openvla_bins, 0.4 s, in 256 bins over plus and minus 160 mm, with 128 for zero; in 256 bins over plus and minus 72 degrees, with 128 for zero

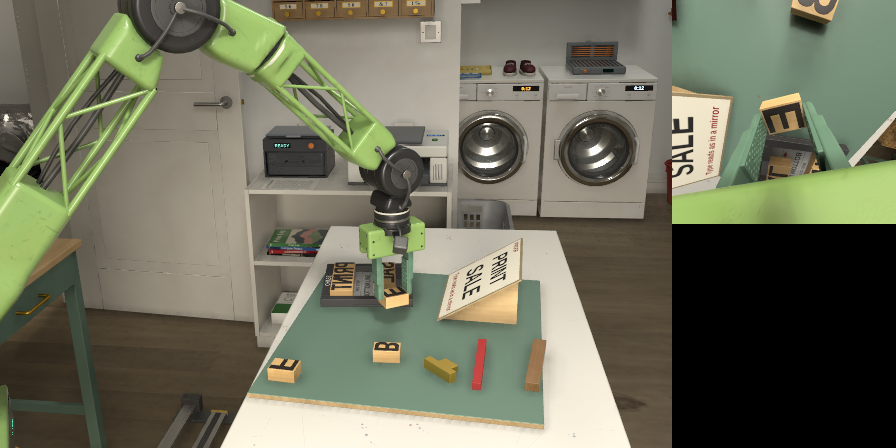R 106 131 1373, 4 94 33, -93 15 -33, 45. Base. Camera 651, -3 -94 -33

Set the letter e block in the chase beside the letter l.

126 121 149 125 67 107 98 128 128 128
